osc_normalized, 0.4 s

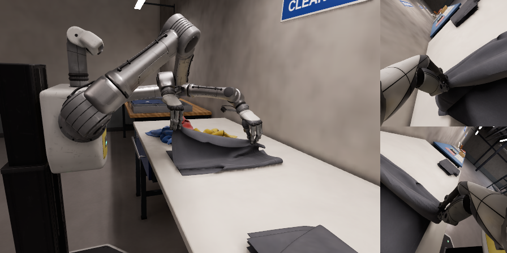R 429 17 975, 1 -8 -100, 6 -99 8, 0, tips 16 38 134, 26 53 135, 2 52 136, -11 51 131. L 785 -42 904, 16 -11 -98, -13 98 -13, 0, tips 17 -42 135, 26 -56 136, 7 -53 136, -11 -51 132. Base. Camera 146 -919 1227, 33 91 -24, 94 -34 3

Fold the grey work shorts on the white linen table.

[0.001, 0.135, -0.259, -0.026, -0.005, -0.015, 1.00, 0.000, 0.000, 0.000, 0.000, 0.000, 0.000, 0.000, 0.000, 0.000, 0.000, 0.000, 0.000, 0.006, 0.026, -0.119, -0.029, -0.039, -0.085, 1.00, 0.000, 0.000, 0.000, 0.000, 0.000, 0.000, 0.000, 0.000, 0.000, 0.000, 0.000, 0.000, 0.000, 0.000, 0.000]
